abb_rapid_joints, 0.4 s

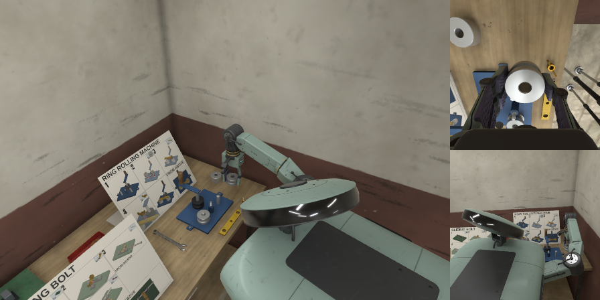R joints 88 109 -76 88 -72 104 -97, 623 -342 966, 0 -1 -100, -98 -20 0, 54. Torso joints 571. Base. Camera -46 448 1843, 55 -61 -57, -74 -67 0
MoveAbsJ [87.7,108.9,-76.0,87.8,-71.6,103.8,-97.0], vmax, fine, tool0;
g_MoveTo 53.8;
Set_torso [571.0];
Set_base [0.0,0.0,0.0];

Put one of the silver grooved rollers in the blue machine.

MoveAbsJ [85.2,109.1,-75.2,97.0,-69.0,101.4,-85.2], vmax, fine, tool0;
g_MoveTo 43.9;
Set_base [-0.1,-0.1,0.0];
